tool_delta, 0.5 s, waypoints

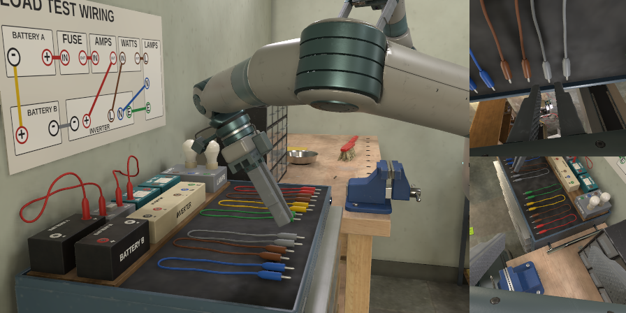R 348 -83 1368, -46 76 -45, -69 0 72, 128. L 88 285 831, 48 87 -14, 28 1 96, 21. Base. Camera 344, 0 20 98, 100 1 0

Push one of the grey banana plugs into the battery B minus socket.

R500500500 L521501537500500499500 B500500500
